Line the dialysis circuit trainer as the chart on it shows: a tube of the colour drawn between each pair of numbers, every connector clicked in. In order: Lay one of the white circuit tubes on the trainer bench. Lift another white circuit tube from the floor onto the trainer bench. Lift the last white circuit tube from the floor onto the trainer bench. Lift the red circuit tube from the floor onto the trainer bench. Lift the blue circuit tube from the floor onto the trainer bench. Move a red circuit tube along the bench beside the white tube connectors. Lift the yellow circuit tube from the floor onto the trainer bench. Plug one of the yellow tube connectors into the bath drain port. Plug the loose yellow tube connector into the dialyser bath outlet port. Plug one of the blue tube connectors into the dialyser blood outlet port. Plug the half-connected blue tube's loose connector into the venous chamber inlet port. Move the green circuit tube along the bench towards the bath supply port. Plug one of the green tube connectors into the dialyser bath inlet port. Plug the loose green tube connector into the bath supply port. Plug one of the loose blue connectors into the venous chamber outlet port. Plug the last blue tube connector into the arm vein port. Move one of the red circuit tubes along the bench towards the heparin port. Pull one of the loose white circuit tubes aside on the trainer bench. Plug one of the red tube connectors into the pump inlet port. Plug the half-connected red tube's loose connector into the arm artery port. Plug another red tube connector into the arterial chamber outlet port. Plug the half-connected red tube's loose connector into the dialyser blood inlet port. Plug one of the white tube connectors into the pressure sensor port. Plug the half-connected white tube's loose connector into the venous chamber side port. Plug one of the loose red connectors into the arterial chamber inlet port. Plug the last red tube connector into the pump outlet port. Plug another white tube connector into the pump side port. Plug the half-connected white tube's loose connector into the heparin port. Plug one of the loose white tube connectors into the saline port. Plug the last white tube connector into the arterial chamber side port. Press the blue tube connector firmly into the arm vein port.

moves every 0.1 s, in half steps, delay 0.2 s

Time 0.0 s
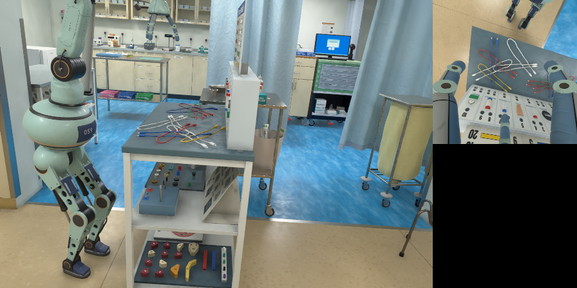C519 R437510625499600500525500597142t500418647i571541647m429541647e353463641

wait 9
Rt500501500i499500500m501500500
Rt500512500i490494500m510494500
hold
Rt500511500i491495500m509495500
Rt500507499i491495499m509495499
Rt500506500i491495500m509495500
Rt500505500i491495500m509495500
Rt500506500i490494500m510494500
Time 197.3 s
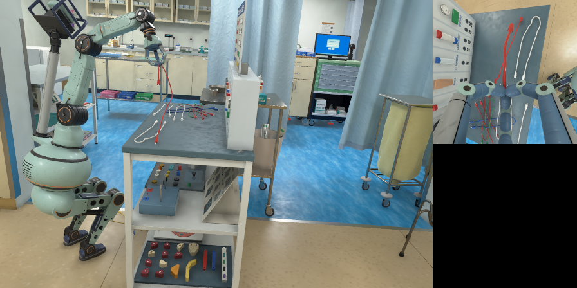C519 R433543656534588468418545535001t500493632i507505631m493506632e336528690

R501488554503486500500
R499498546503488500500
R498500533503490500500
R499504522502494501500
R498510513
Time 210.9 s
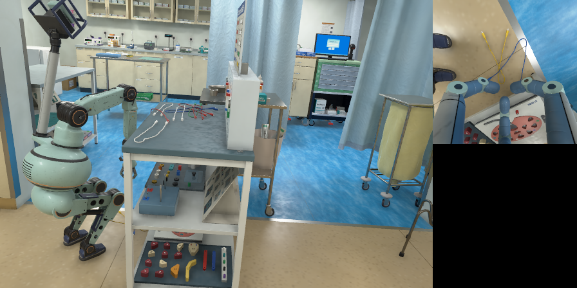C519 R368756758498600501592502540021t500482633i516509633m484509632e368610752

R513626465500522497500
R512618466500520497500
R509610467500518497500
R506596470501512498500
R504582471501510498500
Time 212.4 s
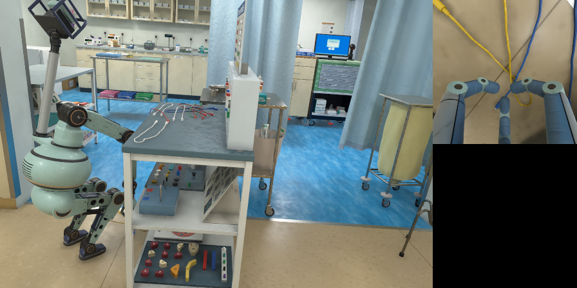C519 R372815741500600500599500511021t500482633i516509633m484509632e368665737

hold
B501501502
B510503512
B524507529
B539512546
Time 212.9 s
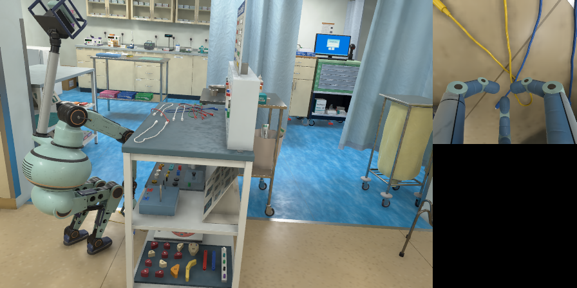C519 R371815742500600501599500511021t500482633i516509633m484509632e368665739

B549516557
B552517562
B548516559
B539512547
B525507530
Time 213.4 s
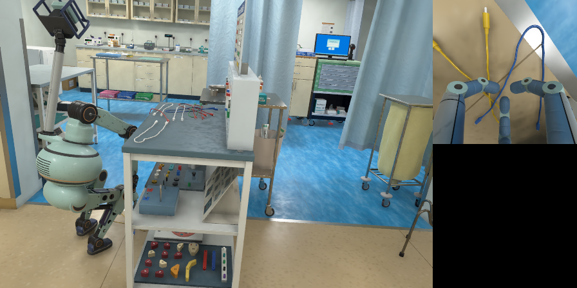C519 R367815773500600500595500530021t500482633i516509633m484509632e363665772

B509503512
hold
hold
hold
hold
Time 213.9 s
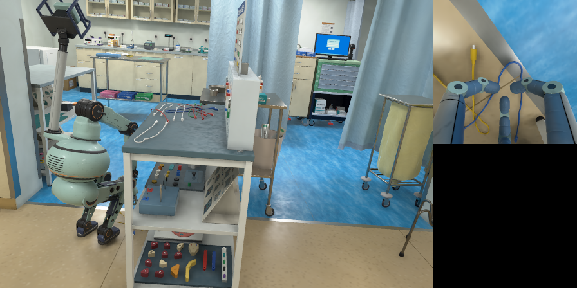C519 R363815785500600500593500537021t500482633i516509633m484509632e361665780

hold
hold
hold
hold
hold
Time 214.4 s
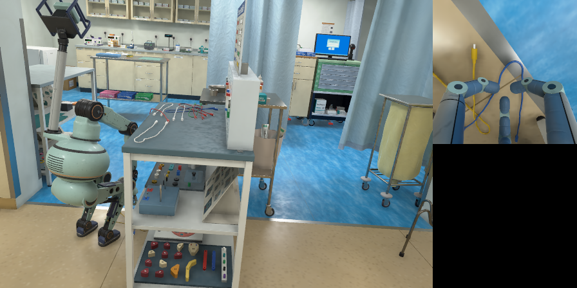C519 R363815785500600500593500537021t500482633i516509633m484509632e361665780

hold
hold
hold
hold
hold
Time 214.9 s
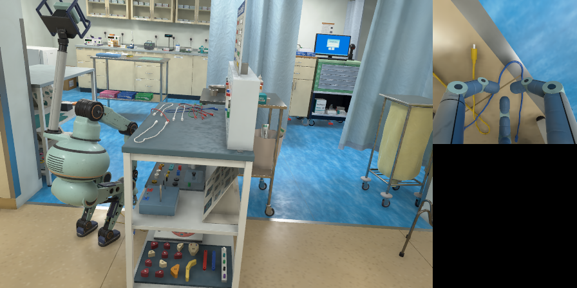C519 R363815785500600500593500537021t500482633i516509633m484509632e361665780

hold
hold
hold
hold
hold
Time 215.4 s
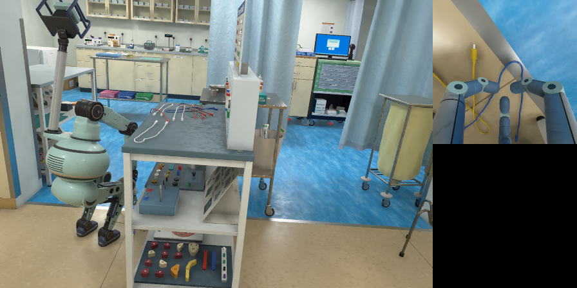C519 R363815785500600500593500537021t500482633i516509633m484509632e361665780

hold
hold
hold
hold
hold
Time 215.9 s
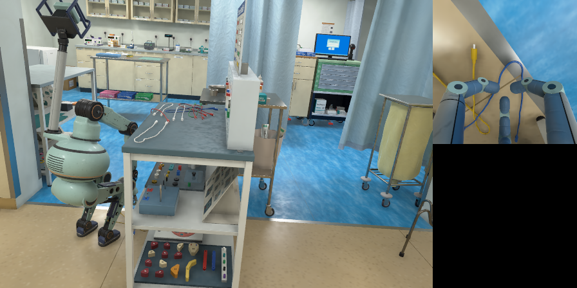C519 R363815785500600500593500537021t500482633i516509633m484509632e361665780

hold
hold
hold
hold
hold
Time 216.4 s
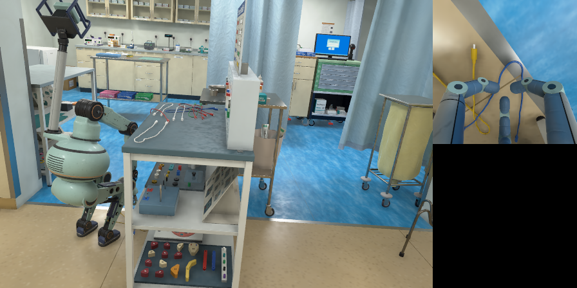C519 R363815785500600500593500537021t500482633i516509633m484509632e361665780

hold
hold
hold
hold
hold
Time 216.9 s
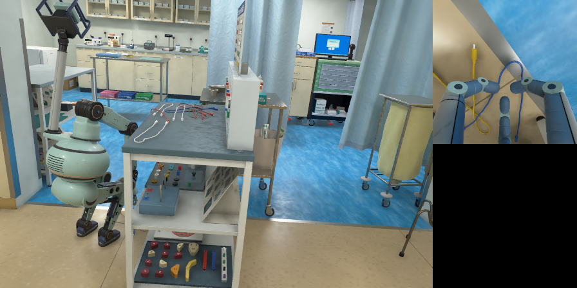C519 R363815785500600500593500537021t500482633i516509633m484509632e361665780

hold
hold
hold
hold
hold
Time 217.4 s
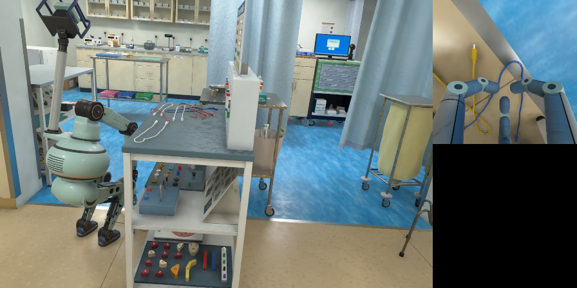C519 R363815785500600500593500537021t500482633i516509633m484509632e361665780

hold
hold
hold
hold
hold
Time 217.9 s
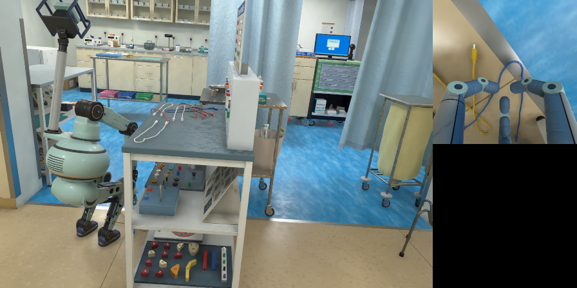C519 R363815785500600500593500537021t500482633i516509633m484509632e361665780

hold
hold
hold
hold
hold
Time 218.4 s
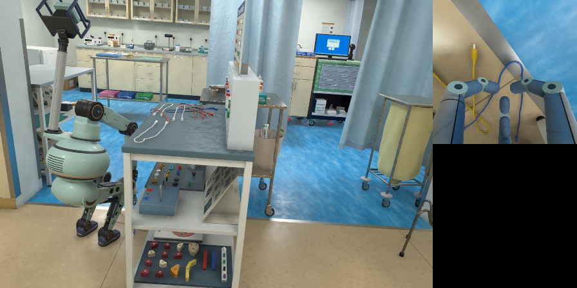C519 R363815785500600500593500537021t500482633i516509633m484509632e361665780

hold
hold
hold
hold
hold
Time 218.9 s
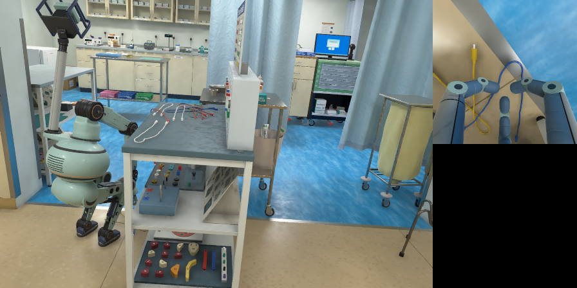C519 R363815785500600500593500537021t500482633i516509633m484509632e361665780

hold
hold
hold
hold
hold
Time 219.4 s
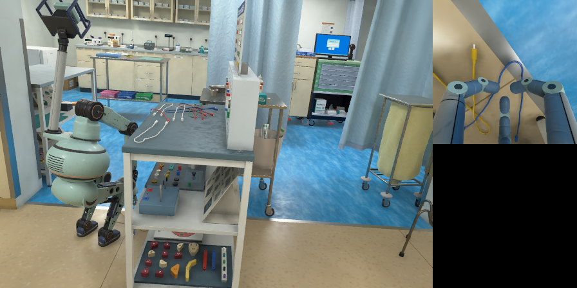C519 R363815785500600500593500537021t500482633i516509633m484509632e361665780

hold
hold
hold
hold
hold
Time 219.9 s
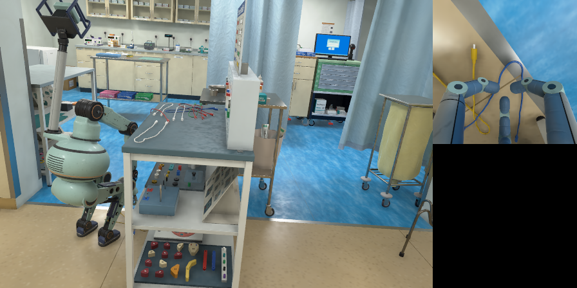C519 R363815785500600500593500537021t500482633i516509633m484509632e361665780

hold
hold
hold
hold
hold
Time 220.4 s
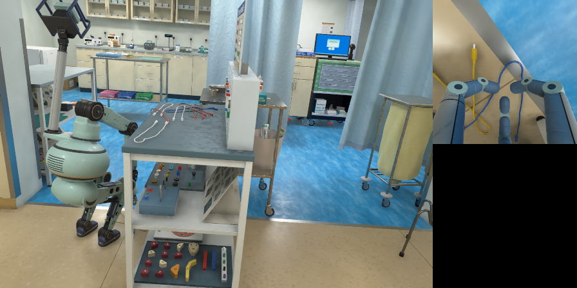C519 R363815785500600500593500537021t500482633i516509633m484509632e361665780

hold
hold
hold
hold
hold
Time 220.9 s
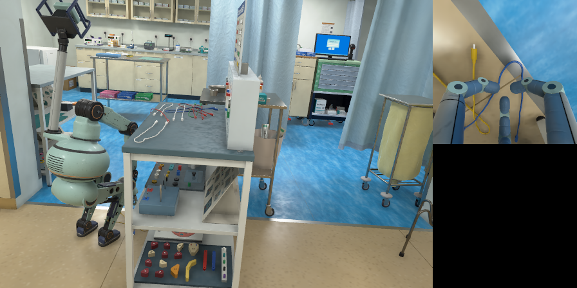C519 R363815785500600500593500537021t500482633i516509633m484509632e361665780

hold
R500502500
R500508497500498500500
R498516496498496499500
R498528496498494499500
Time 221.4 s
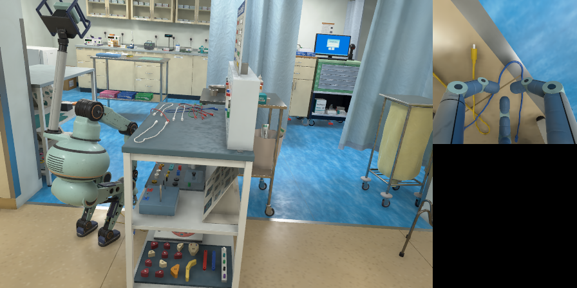C519 R363815785500600500593500537021t500482633i516509633m484509632e361666780

R498538496500494500500
R498544496500494500500
R498544499501494498500
R498540499
R500536497500498500500
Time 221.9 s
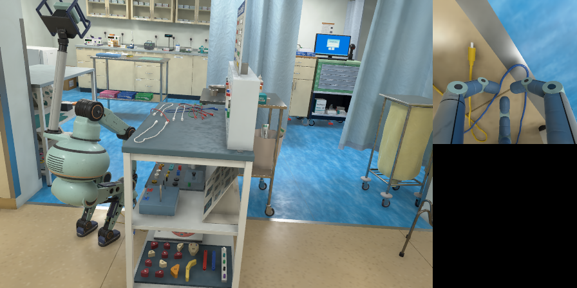C519 R362824784500600499591500542021t500482633i516509633m484509632e357676774

R501528498500498500500
R501522498
R500516500
R500510500
R500506500
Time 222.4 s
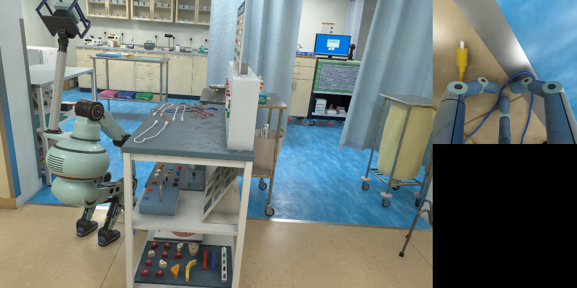C519 R362832784500600499590500543021t500482633i516509633m484509632e354685767

hold
Ri500500501
Rm500501501
Rt500504501i496498501m504499501
hold
Rm504498501
Rt500504500i496498500m504498500
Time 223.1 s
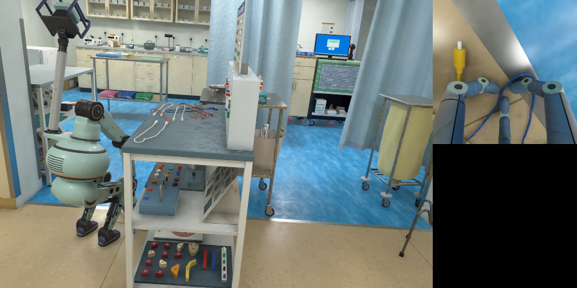C519 R362833784500600500590500543017t500484632i514508632m486508632e354685767

Ri496498500m504498500
Rt500504500i496498500m504498500
Rt500504501i496498501m504498501
Ri496498501
Rt500504500m504498500
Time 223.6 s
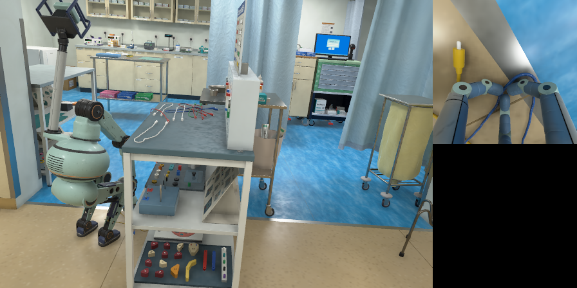C519 R362833784500600500590500543008t500488632i510506632m490506632e354685767

Rt500505500i495497500m505497500
hold
Rt500501499i498499499m501499499
Rt500505497i494496496m506496496
Rt500508494i490494492m510494492
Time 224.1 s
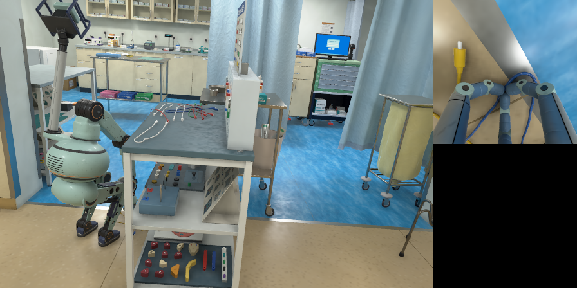C519 R362832784500600500590500543005t500490634i509505634m491505634e354685767

Rt500510494i487493491m513493491
hold
hold
hold
hold
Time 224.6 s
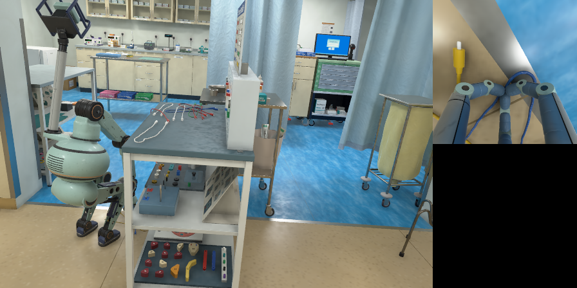C519 R362833784500600500590500543003t500491632i509505633m492505632e354685767

hold
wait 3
R500500500
R500494500
R500484503i488493491
R502476504
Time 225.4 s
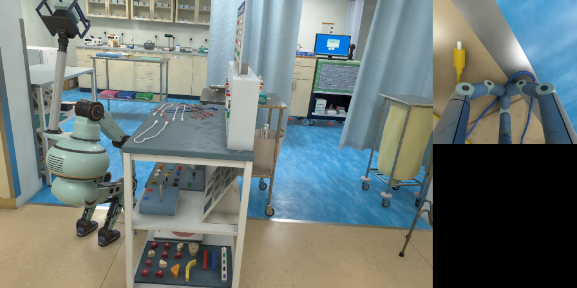C519 R362832784500600500590500543003t500491633i508505633m492505633e354684768

R500482503
R500494500
hold
hold
hold
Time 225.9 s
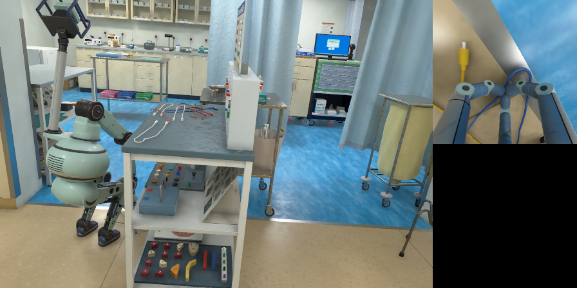C519 R363829784500600500590500544003t500491633i508505633m492505633e356681771

hold
R500494500
R500490500
R500484503
R500480503
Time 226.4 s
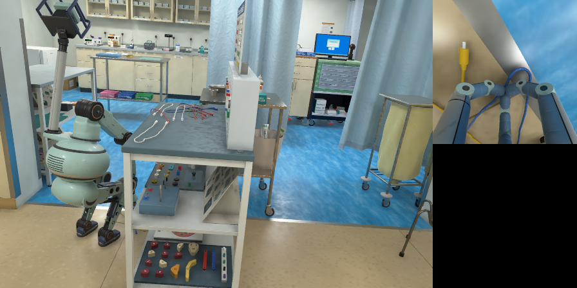C519 R363828784500600500590500543003t500491633i508505633m492505633e356679772

R499472504
R498466503
R498460506
R498456506
R499450509500498500500
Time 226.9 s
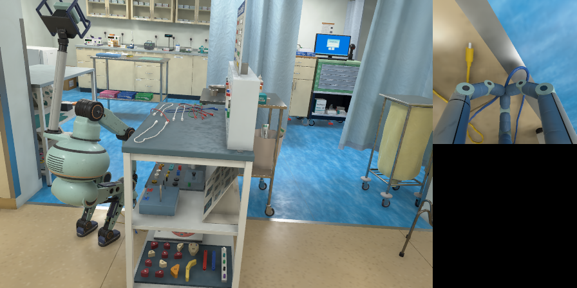C519 R362821785500600500590500544003t500491633i508505633m492505633e359670778

R499444509
R499438512
R499432512
R500428514
R498426516499498502500
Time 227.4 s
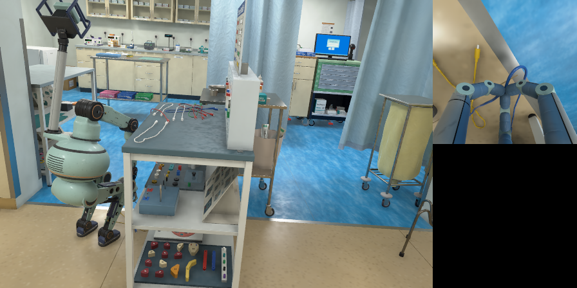C519 R362806788500600501590500544003t500491633i508505633m492505633e361654786

R497424518
R499422519
R499424519
R501424520
R499424519
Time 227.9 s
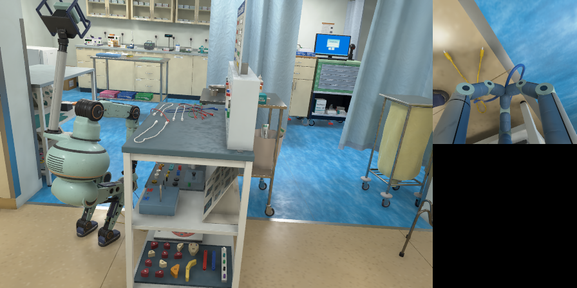C519 R362785792500600501589500545003t500491633i508505633m492505633e362633792

R499424519
R499424519499502502500
R499426522
R499426522499502502500
R498424520
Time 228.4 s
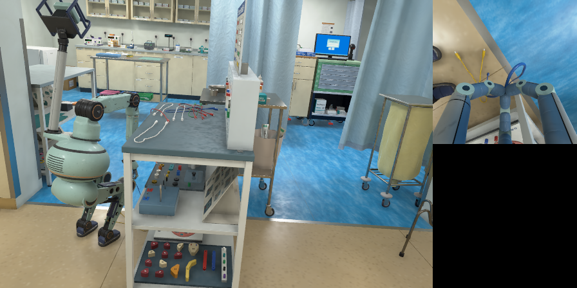C519 R361764798499600501590501544002t500491633i508505633m492505633e361613793

R498424520500504500500
R498424520500506500500
R499426519499506502500
R499428519499504502500
R498434516500504500500
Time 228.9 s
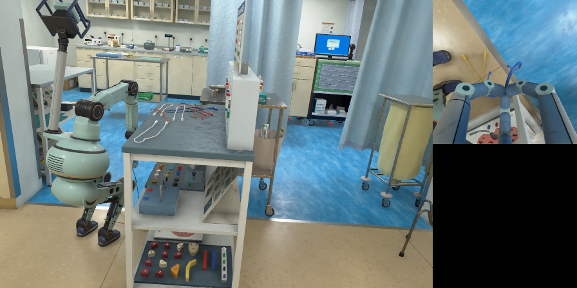C519 R361744803498600501591501541002t500491633i508505633m492505633e359593791

R498442513500506500500
R496448512499506502500
R497454510499506502500
R499462509
R498468506498504499500
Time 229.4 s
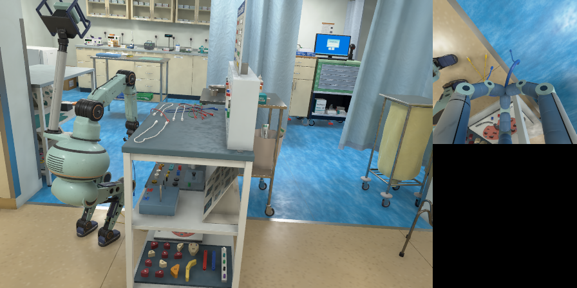C519 R360727807498600501593502537002t500491633i508505633m492505633e356579786

R498476506
R499484504500502500500
R499492502
hold
R500500500
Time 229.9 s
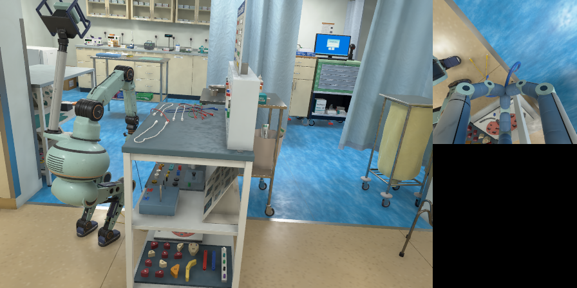C519 R360720809498600501594501534002t500491633i508505633m492505633e354574784

hold
hold
hold
hold
hold
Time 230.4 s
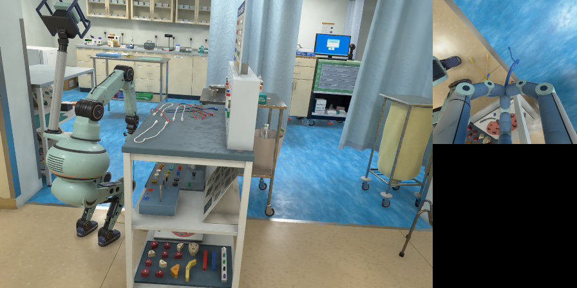C519 R360720809498600501594502534002t500491633i508505633m492505633e354574784

hold
hold
hold
hold
hold
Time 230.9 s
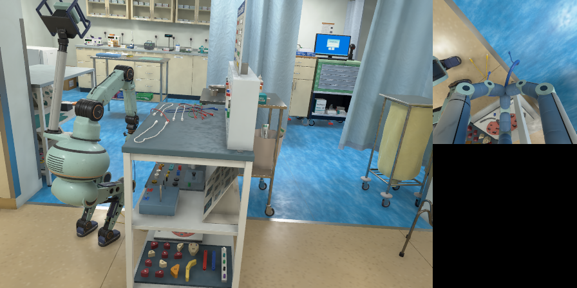C519 R360720809498600501594502534002t500491633i508505633m492505633e354574784

hold
hold
hold
hold
hold
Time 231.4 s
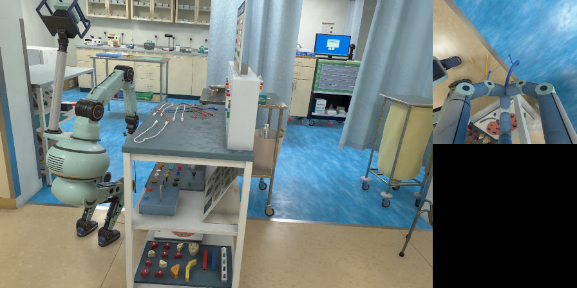C519 R360720809498600501594502534002t500491633i508505633m492505633e354574784

hold
hold
hold
hold
hold
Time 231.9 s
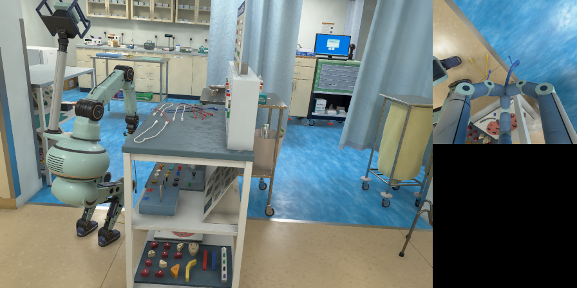C519 R360720809498600501594502534002t500491633i508505633m492505633e354574784

hold
hold
hold
hold
hold
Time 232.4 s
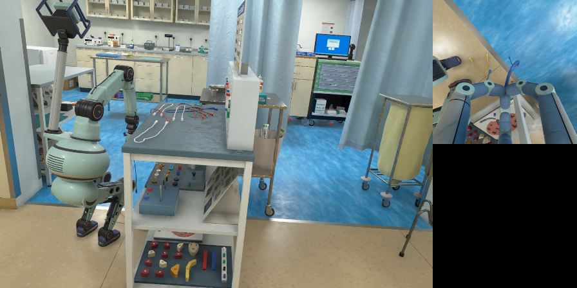C519 R360720809498600501594502534002t500491633i508505633m492505633e354574784

hold
R500490500
R499482502500502500500
R497474500
R496468502502502501500
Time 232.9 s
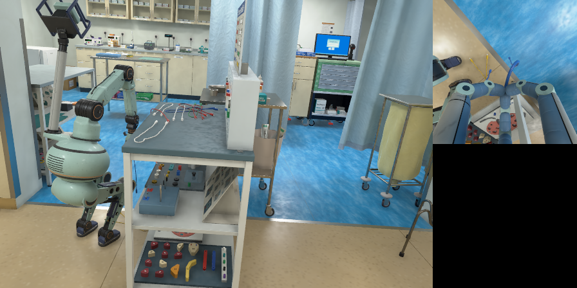C519 R360719809498600501594501533002t500491633i508505633m492505633e354572783

R496460502503502500500
R496454502
R495446504503502500500
R493438503503502500500
R493432503504502501500
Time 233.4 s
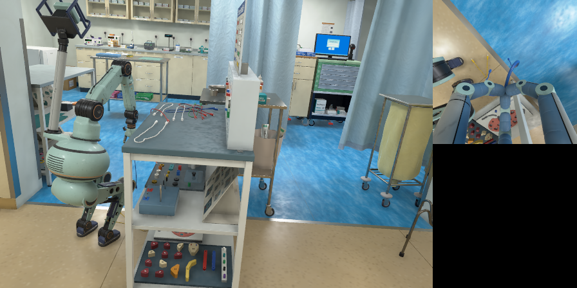C519 R359707809498600503595500532002t500491633i508505633m492505633e352563778

R495428504506504499500
R493418503506506499500
R493410503506506499500
R494404501507506500500
R494396501508506499500
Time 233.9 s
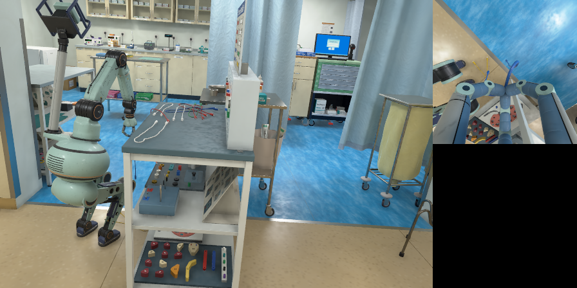C519 R357686810500600509596498528002t500491633i508505633m492505633e347547764

R493390503508506499500
R496386502510508500500
R497380500511508498500
R497378500511510498500
R500378500513510499500
